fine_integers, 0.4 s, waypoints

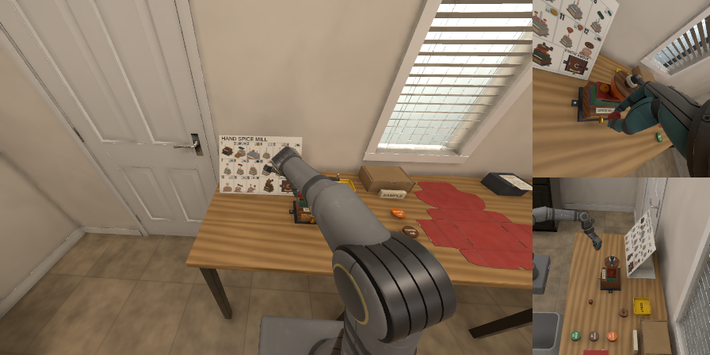R 496 76 219, -1 0 -100, 76 -65 -1, 6, tips 13 25 105, 14 49 106, 5 38 53. Base. Camera 25 165 662, 78 5 -63, 6 -100 0
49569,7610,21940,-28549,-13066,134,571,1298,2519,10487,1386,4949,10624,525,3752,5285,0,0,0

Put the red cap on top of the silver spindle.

57682,703,26672,-27481,-15418,11,0,1389,3574,10213,1520,3872,10281,525,3751,5271,-3,-13,-1
